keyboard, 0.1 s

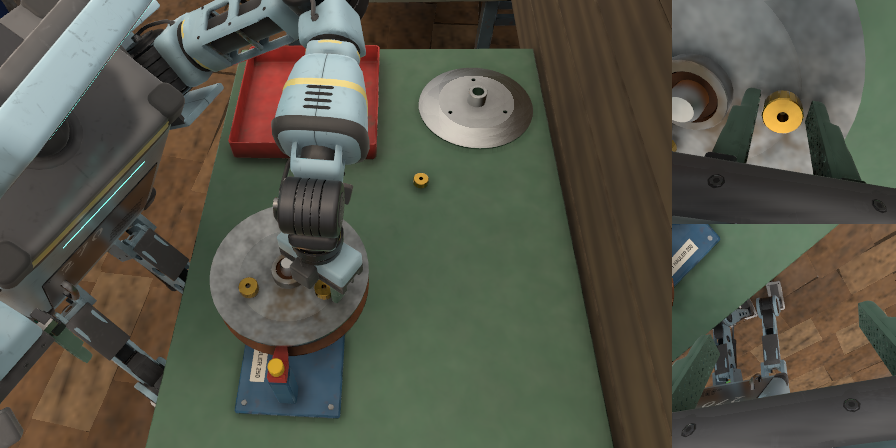R -329 527 144, 0 100 0, -49 0 -87, 110. L -58 730 368, 0 100 0, 80 0 -60, 37. Base. Camera 882, -5 84 55, 100 6 0

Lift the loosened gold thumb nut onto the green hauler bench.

L> s1 e7 z5
